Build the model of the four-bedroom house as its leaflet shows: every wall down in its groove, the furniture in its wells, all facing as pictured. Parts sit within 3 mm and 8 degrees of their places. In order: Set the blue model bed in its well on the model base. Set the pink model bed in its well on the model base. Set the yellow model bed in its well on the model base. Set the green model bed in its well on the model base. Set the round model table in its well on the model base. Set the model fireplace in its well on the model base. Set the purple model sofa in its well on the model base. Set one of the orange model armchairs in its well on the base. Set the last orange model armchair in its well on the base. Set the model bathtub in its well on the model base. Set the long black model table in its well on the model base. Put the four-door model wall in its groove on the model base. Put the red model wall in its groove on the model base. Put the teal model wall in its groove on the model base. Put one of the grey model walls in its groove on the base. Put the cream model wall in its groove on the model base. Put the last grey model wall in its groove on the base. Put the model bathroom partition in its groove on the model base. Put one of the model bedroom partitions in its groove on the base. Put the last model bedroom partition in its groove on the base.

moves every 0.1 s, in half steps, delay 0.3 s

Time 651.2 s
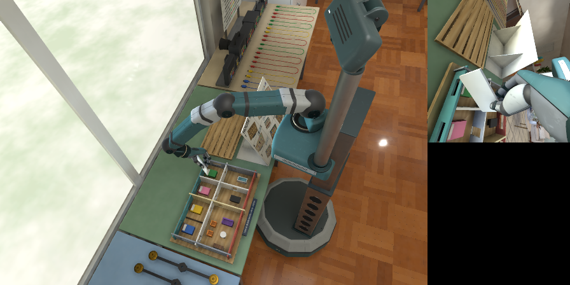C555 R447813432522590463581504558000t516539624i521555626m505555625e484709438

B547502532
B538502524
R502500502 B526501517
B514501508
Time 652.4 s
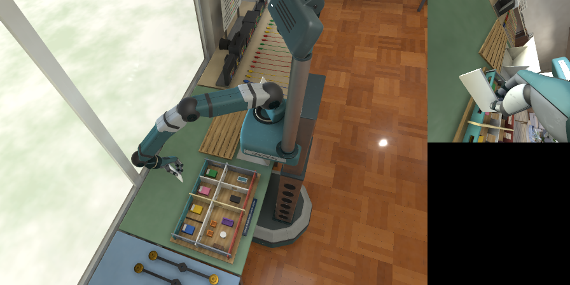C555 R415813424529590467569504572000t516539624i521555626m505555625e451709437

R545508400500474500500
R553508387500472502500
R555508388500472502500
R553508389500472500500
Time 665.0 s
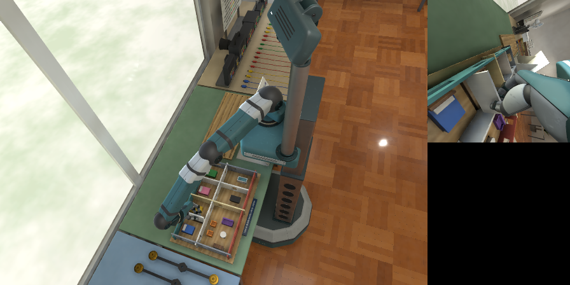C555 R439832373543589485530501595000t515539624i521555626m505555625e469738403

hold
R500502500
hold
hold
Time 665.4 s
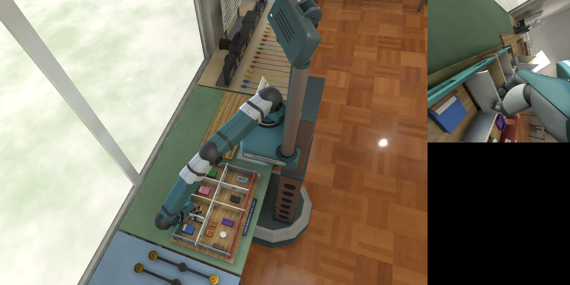C555 R439833373543589485530501595000t515539624i521555626m505555625e469739403

hold
R500502500
R500506500
R500510502
R500512502
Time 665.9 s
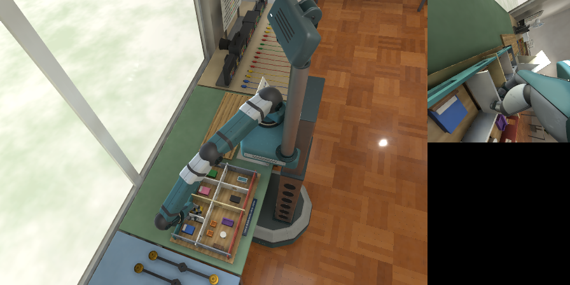C555 R439834373543589485530501595000t515539624i521555626m505555625e469740403

R500510500
R500508500
R500510500
R500510500
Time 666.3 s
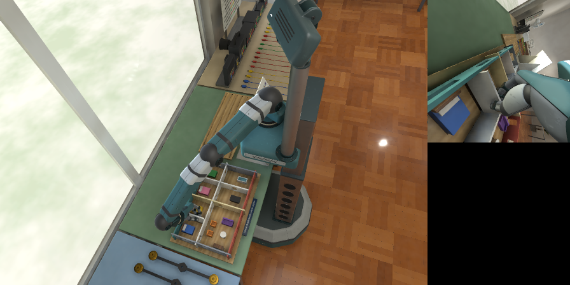C555 R439836373543589485530501595000t515539624i521555626m505555625e469742403

R500506500
R502504502
R502504502
R498506498
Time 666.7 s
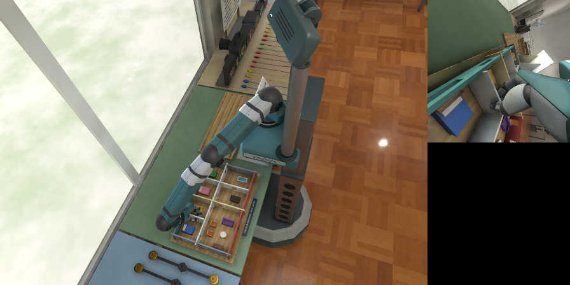C555 R439838373543589485530501595000t515539624i521555626m505555625e469745403

R499506496500500502500
R500506498
R498504498
R498506500
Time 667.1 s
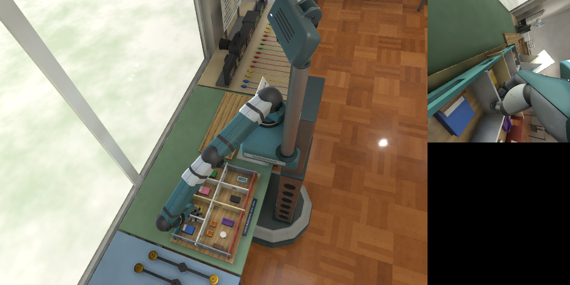C555 R439839373543589485530501595000t515539624i521555626m505555625e470747403

hold
hold
Rt503514495i499491497m500495498
Rt501503499i500498499m500499499
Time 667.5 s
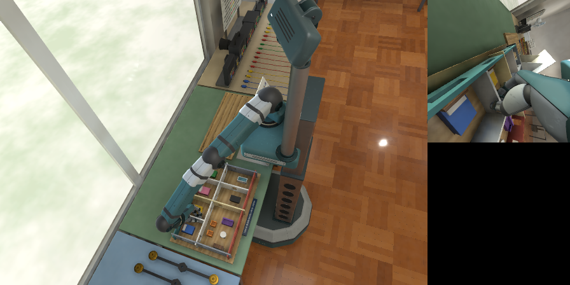C555 R438840372543589485530502595000t515539624i521555626m505554625e470749403

Rt500498500i500501500m500502500
Rt500497500i500504500m500504500
Rt500495500i500507500m500506500
Rt500495500i500507499m500505500
Ri500504499
Ri500501500m500501501
R500500500i500499500
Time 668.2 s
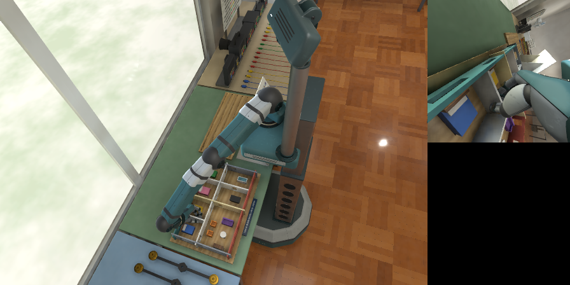C555 R438840372543589485530502595008t515536624i521559626m504558625e470749404

hold
hold
R500472500
R504446499500498500500
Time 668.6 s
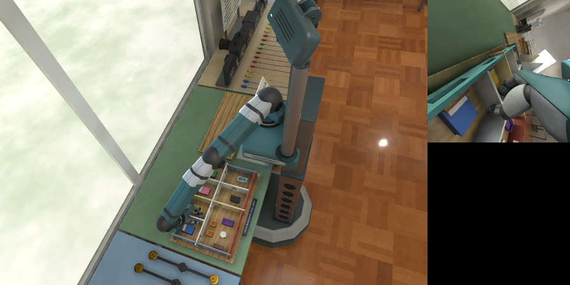C555 R438840372543589485530502595015t515532624i521562625m504561625e470749404

R519434493496494501500
R545438485492486501500
R580450473486474502500
R610466464479462503500
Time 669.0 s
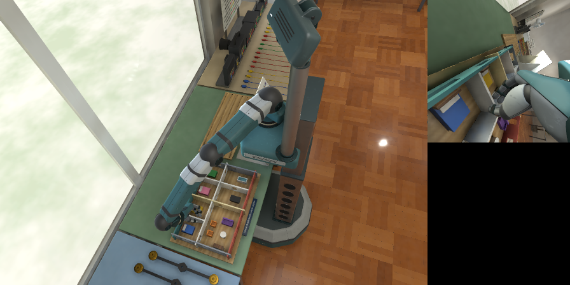C555 R439833372543589485529502596015t515532624i521562625m504561626e469741402

R627476458477456504500
R629478457475454504500
R627480456475450502500
R623482458478450500500
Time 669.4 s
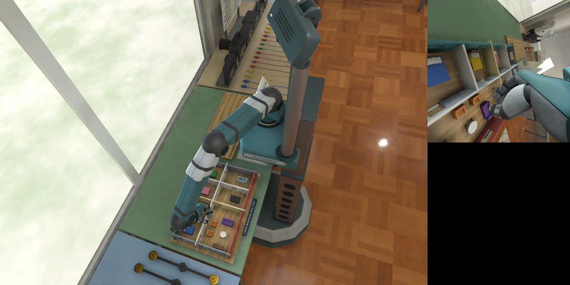C555 R457824365544588483507515599015t515532624i521562625m504561626e476714396

R610484462480454501500
R592484469482462499500
R564488478488472500500
R541494487492480499500
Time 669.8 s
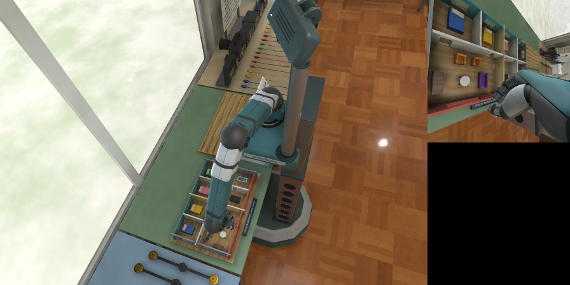C555 R485820356548586484472532591015t515532624i521562625m504561626e495696390

R517498495
hold
hold
hold
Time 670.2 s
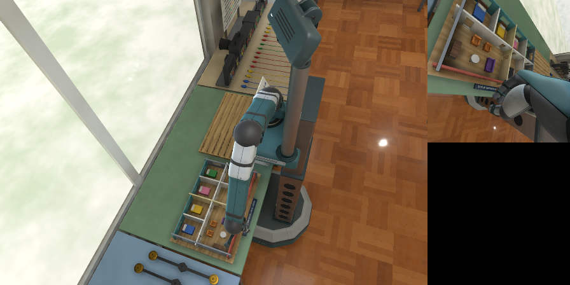C555 R499818351551585487456539581015t515532624i521562625m504561626e506690388

hold
hold
hold
hold
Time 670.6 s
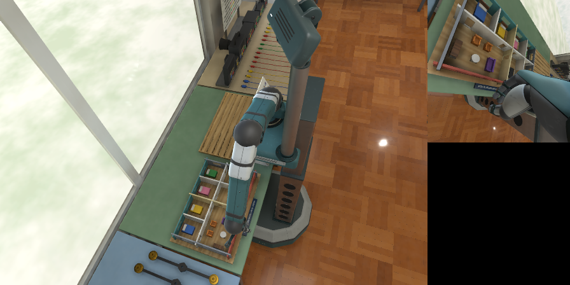C555 R498818351551585487456539581015t515532624i521562625m504561626e506690388

hold
hold
hold
hold
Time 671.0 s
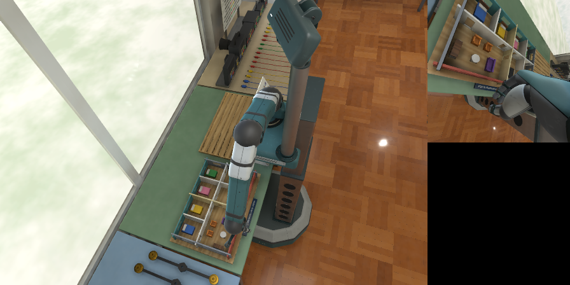C555 R498818351551585487456539581015t515532624i521562625m504561626e506690388

hold
hold
hold
hold
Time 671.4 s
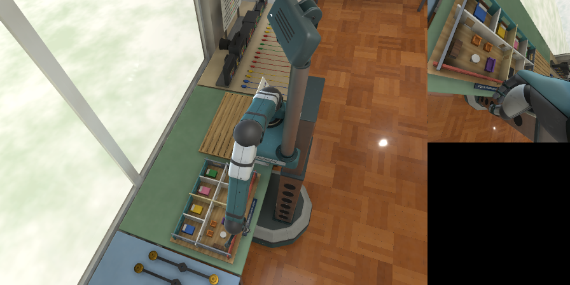C555 R498818351551585487456539581015t515532624i521562625m504561626e506690388

done
